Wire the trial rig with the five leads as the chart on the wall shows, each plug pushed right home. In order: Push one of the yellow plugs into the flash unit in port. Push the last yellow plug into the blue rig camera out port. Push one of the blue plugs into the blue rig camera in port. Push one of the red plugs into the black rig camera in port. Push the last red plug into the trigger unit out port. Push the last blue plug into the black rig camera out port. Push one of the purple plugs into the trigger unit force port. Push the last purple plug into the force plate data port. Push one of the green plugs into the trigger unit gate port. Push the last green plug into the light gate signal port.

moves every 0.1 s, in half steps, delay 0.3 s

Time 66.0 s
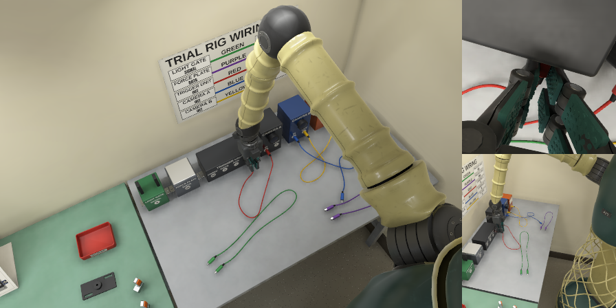C556 R500802438504600493588500547011e522630414

R497500502
R500500497
R500498497
R500498497
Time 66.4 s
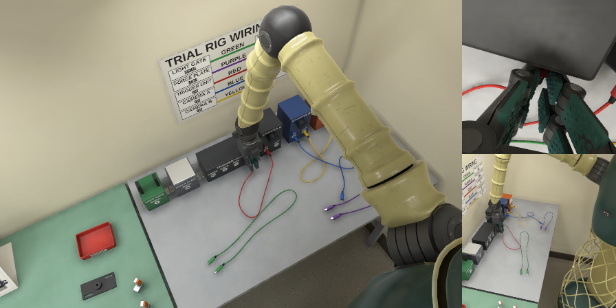C556 R500802438503600493589500546011e522630415

hold
hold
R500498497500500500515
R500498497500500500509
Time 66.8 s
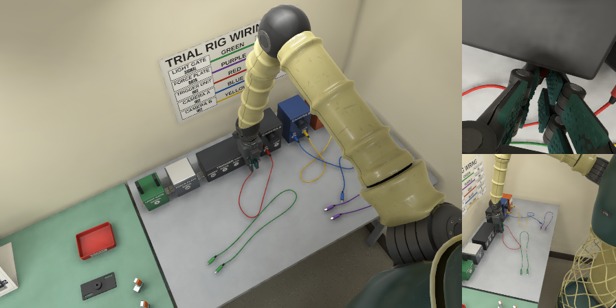C556 R500802438503600494589500546011e522630414

hold
R500498497
R507490492500498500512
R518472481500492500500
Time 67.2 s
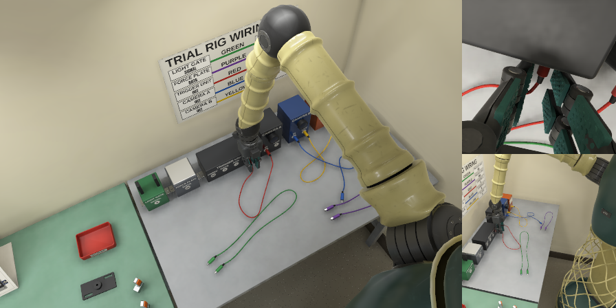C556 R500802438503600494589500546020e522630414

R532466472500482500500
R543474471500472503500
R548484474500466503500
R549492481498464501500
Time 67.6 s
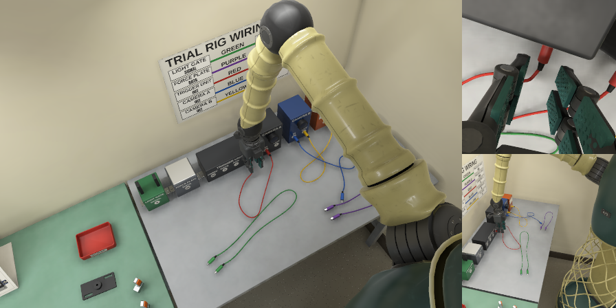C556 R503798434503600494585500552032e524624413

R546496487498464501500
R546498487500464500500
R544498485501464502500
R543498486500466503500
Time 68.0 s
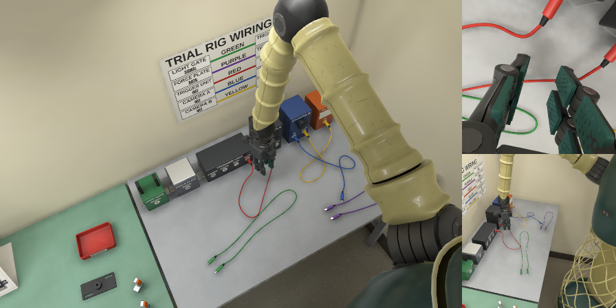C556 R514795430503600494568502573032e531620415

R546498487500466503500
R545498489498464501500
R545500489498464501500
R546500487500464503500
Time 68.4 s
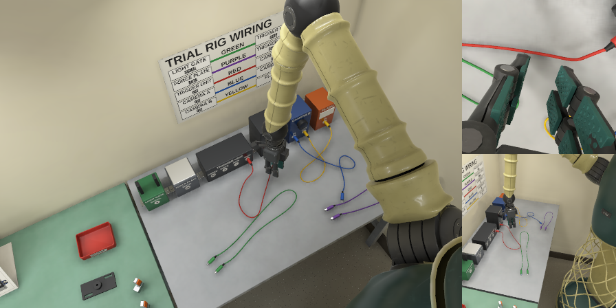C556 R523795427502600495549503587032e536619417

R546498487501464502500
R544498488501464502500
R544500488498464501500
R546500487498464501500
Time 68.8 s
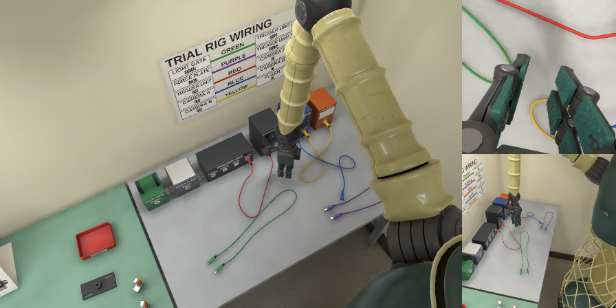C556 R534795425502600496519504598032e542618419

R545498489501466502500
R544498488500466503500
R543498486500464503500
R546500487500464503500
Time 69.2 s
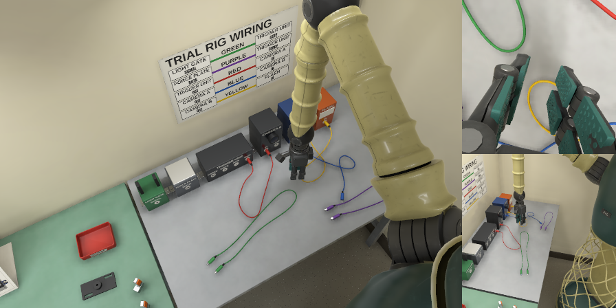C556 R544795422501600496491504600032e546617420

R546500487500464500500
R544498488500464500500
R541498488500466503500
R546498487500466503500
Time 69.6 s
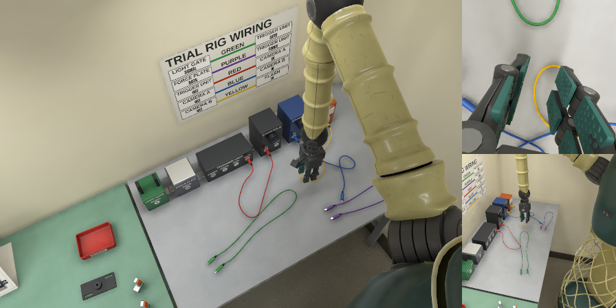C556 R553795420500600496467504594032e548617421

R547500488500464503500
R544500488500464500500
R544498488500464500500
R544498488500464503500
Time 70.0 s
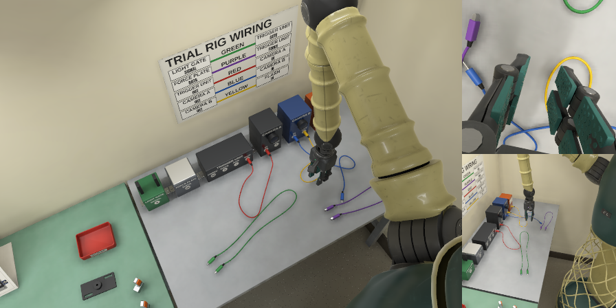C556 R564795417499600496439503580032e544619420

R545500489500464503500
R544502488500466503500
R541506488500466503500
R540508489501464502500
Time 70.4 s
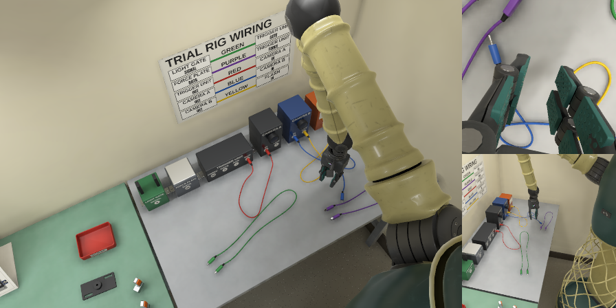C556 R574795415499600496420502559032e535624419

R535514490500466500500
R527520492500470500500
R518524493500474503500
R509524495500482503500
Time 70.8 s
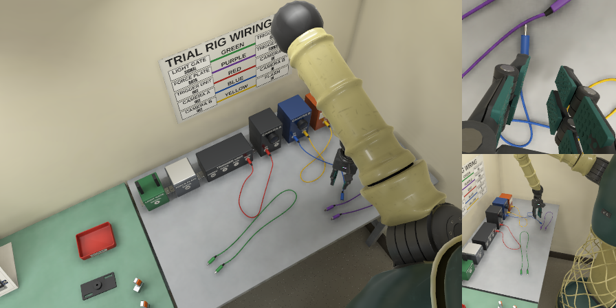C556 R583797413499600495407501536032e528634419

R503518498500490500500
R500508497
hold
hold
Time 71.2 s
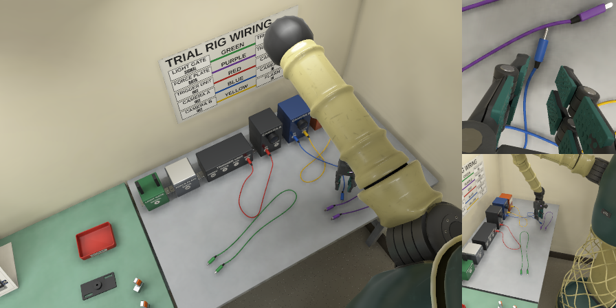C556 R586803412499600495402500522032e524642420

R500498500
hold
hold
R500498500
hold
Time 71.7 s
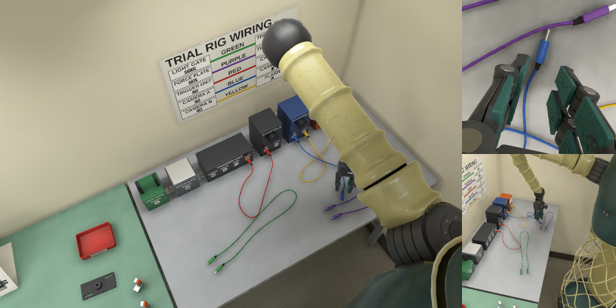C556 R586803412499600495402500521032e524642420

hold
hold
R504520499500500500487
R509538498
R506538498
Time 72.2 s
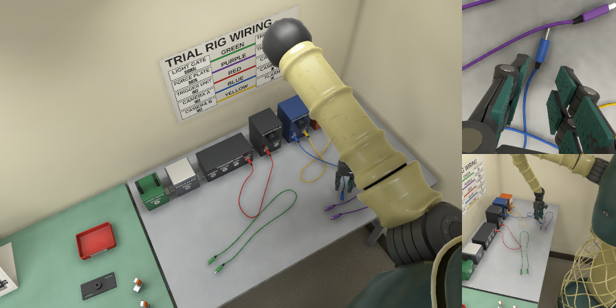C556 R586803412499600495402500522032e524642420

R502528499
R500520497
R500510497
R500504497
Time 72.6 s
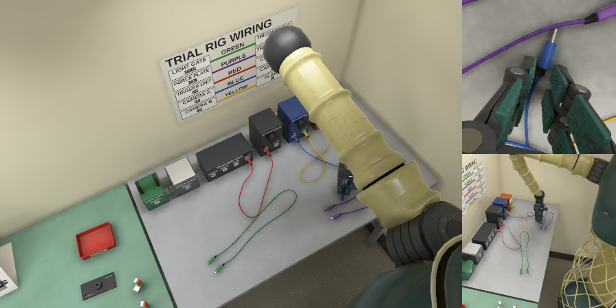C556 R587810412499600495402500522019e525649422

hold
hold
R499502498
R500500497500500500491
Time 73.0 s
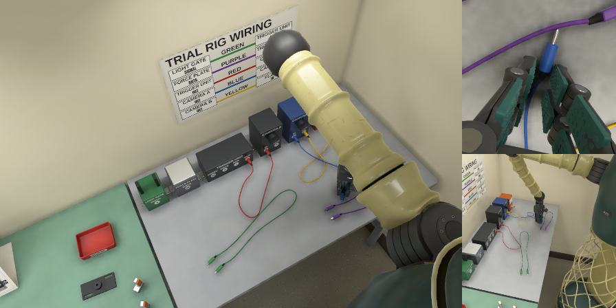C556 R587812412499600495402500521019e524652422

R500500497500500500491
R499500498498500501485
hold
R500494500500500500500
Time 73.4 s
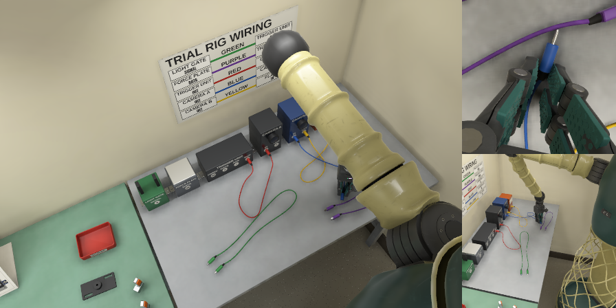C556 R587812411499600495402500522012e524652422

R497472500500504500500e505470496
R493450501500510500500e513440494
R487448506500520500500
R482456509500530500500
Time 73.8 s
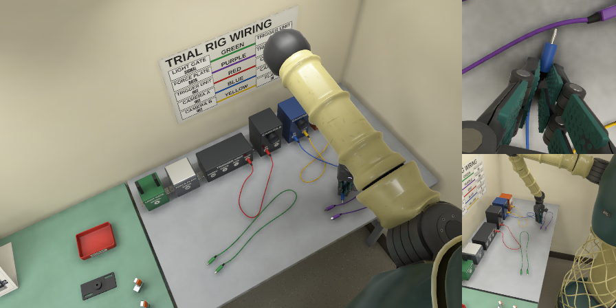C556 R586809412498600495403500523011e525649422

R477468510500536500500
R474476513500536500500
R474484513500536500500
R474488513498536501500
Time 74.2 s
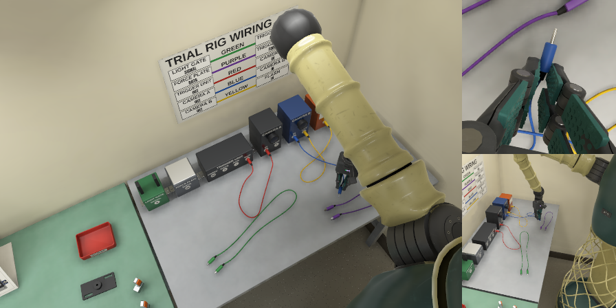C556 R583799413497600496410499543011e531634421

R473492514500536503500e550466508
R471494515501536502500e546472507
R473498514500536500500e541478506
R473498514500536500500e538482506
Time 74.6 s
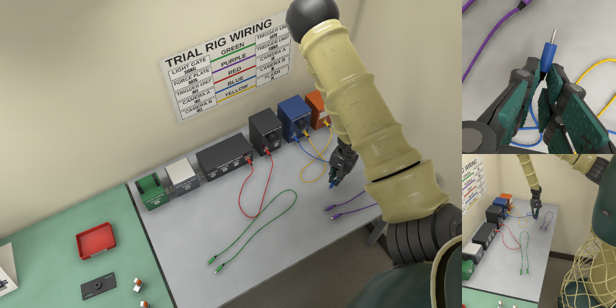C556 R577797417495600496425499566011e540626422

R472498512500534500500e535486505
R472498512500534500500
R473500514501536502500
R471500515501536502500
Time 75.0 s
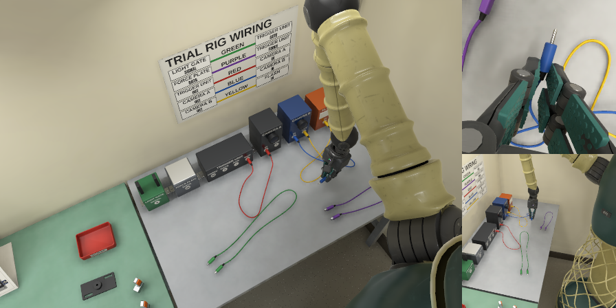C556 R571796420494600498446499584011e549621423

R471500515498536501500
R472498512498536501500
R474498513501536502500
R471498515501534502500
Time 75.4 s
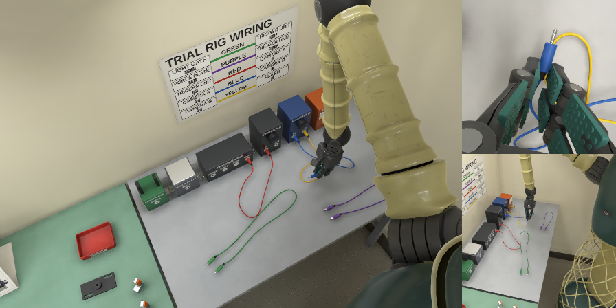C556 R564796424493600499471499596011e556619424

R470500514500536500500
R473500514500536500500
R473498514500534500500
R473498514501536502500
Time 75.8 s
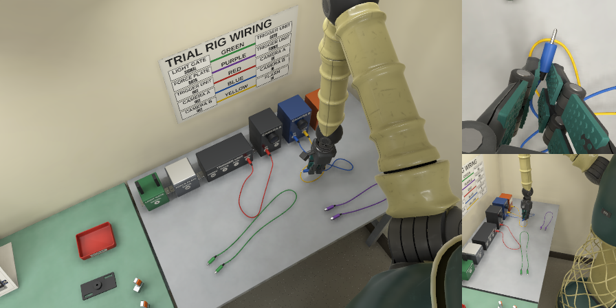C556 R558797427493600501499499600011e557619425

R473498514501536502500
R472498512500536500500
R472500512500536500500
R473500514501534502500
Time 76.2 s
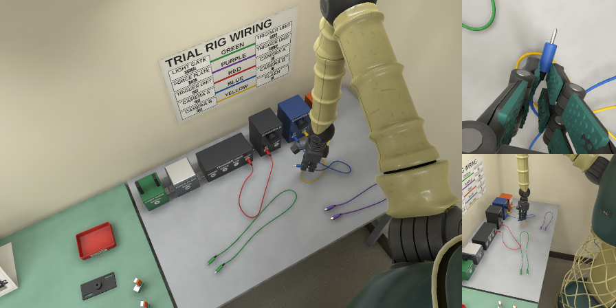C556 R552796431492600503527499596011e555619424

R471500515501534502500
R474500516498536501500
R475502517498536501500
R473506521501536502500
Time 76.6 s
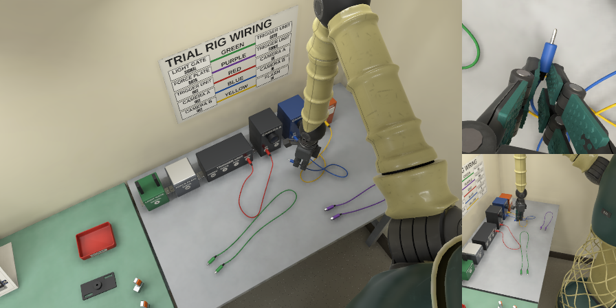C556 R546797433493600505549499587011e553619423

R475510523500536500500
R474512526500534500500
R480514526501532502500
R483516527501530502500
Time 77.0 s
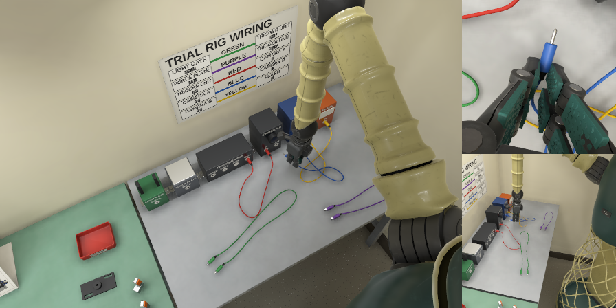C556 R540798439494600506574500567011e549621423

R489514522500522500500
R491510515500514500500
R495504507501508502500
hold
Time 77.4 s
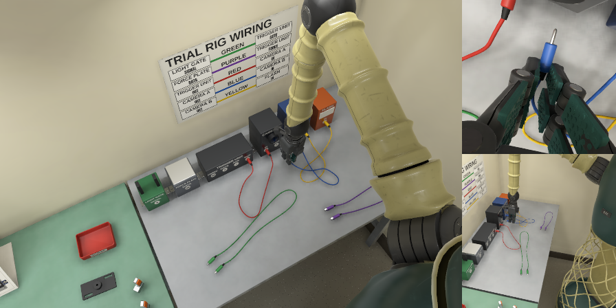C556 R536802444496600507587500550011e546625424

hold
hold
hold
hold
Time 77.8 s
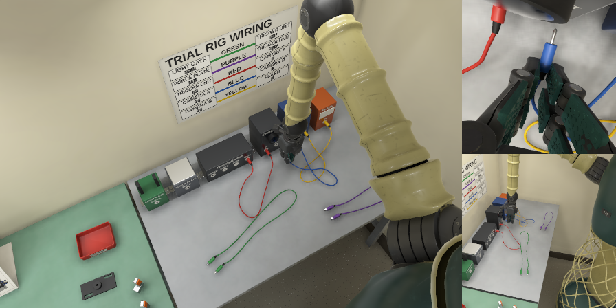C556 R536802445495600508588500547011e546626424

R492498506499502498500
R484498512496502498500
R486500511
R493502511
R496502508
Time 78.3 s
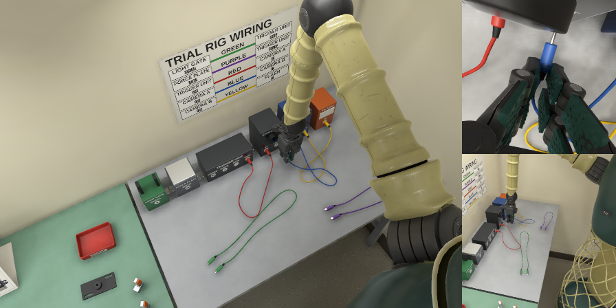C556 R534802447496600507589500546011e545627424

R495502504
R497502502
R497500502
R497498505
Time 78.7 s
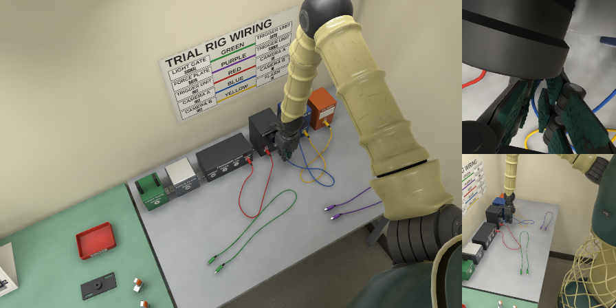C556 R533803449496600506589501546011e545628425

R495498507
hold
R497500502
hold
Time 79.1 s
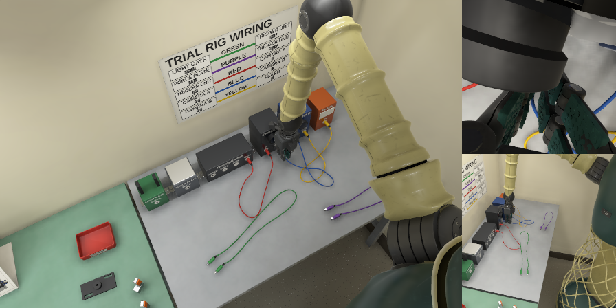C556 R532803450496600506589500546011e545628425

hold
R497498505
R495498509
R493498511
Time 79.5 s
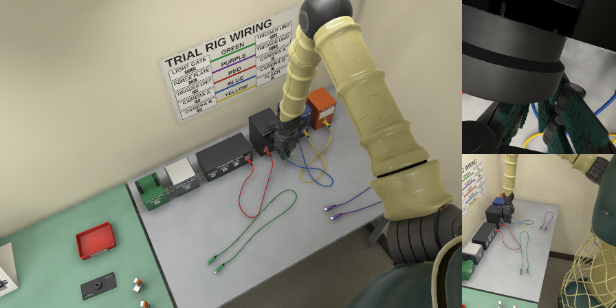C556 R532803450496600506589500546011e545628425

R491500515
R491500517
R491498517
R491498515503500500500
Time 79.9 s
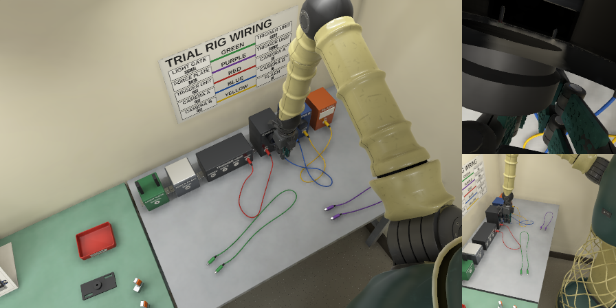C556 R531803452497600505589501546011e546629425

hold
R493500513
hold
hold
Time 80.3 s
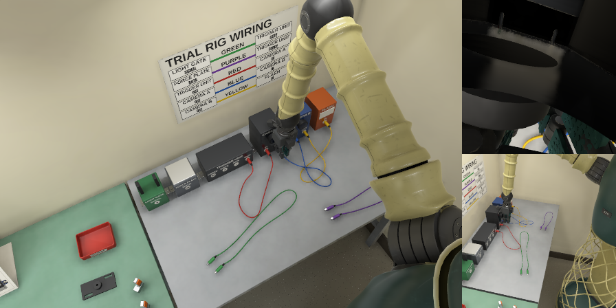C556 R531803452496600506589501546011e546629425

R498500504
R500500497
R502500496
hold
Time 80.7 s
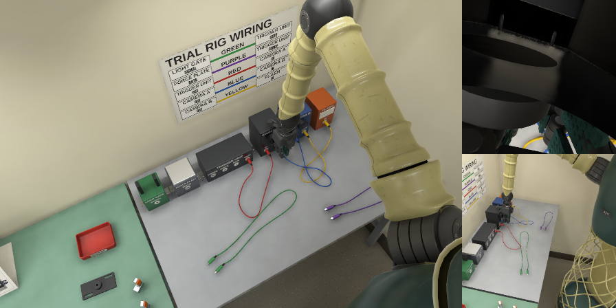C556 R531803453496600506589501546011e546629425

hold
R502500496499500498515
R502500496499500498509
hold
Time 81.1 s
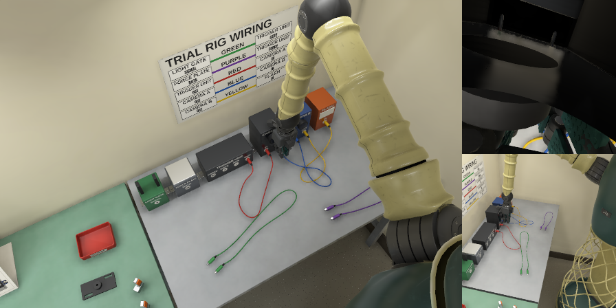C556 R531803453496600507589500546011e545628425

hold
hold
hold
R505488493500500500508
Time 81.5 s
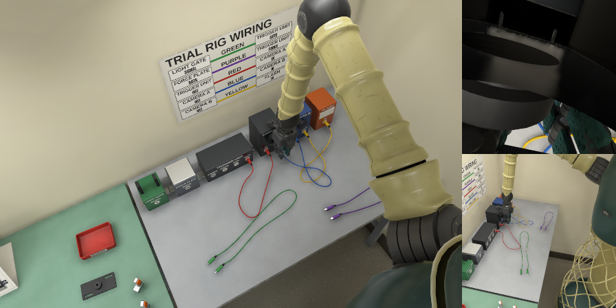C556 R531803452497600506589500546020e545628425

R512468486
R526452484504500502500
R547442488508500504500
R564452500509500505500
R576476521511500507500
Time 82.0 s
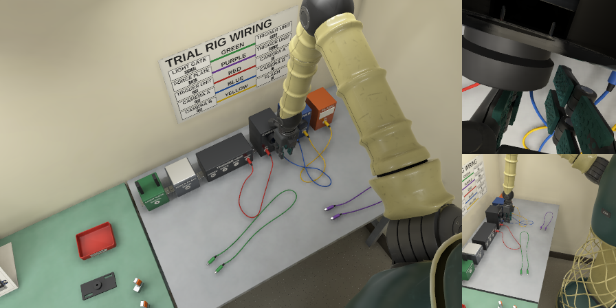C556 R534797450496600507589500546028e547622423

R569504535512498506500
R546522538511498504500
R521526532508500504500
R502524522
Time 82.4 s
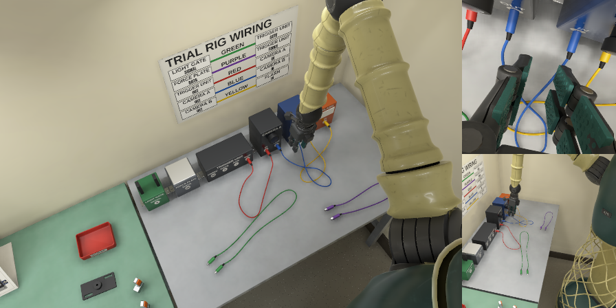C556 R549791454491598516588500547028e562617424

R496516508504500502500
hold
hold
hold
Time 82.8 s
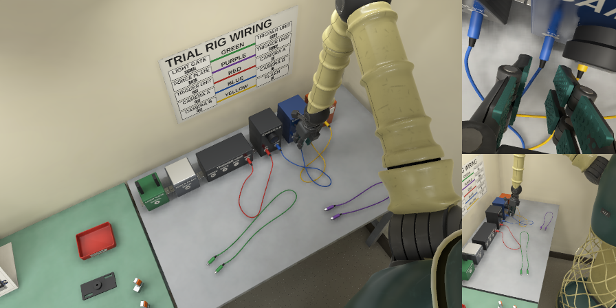C556 R551797460489598519588501547028e565622428

hold
hold
hold
R500502497
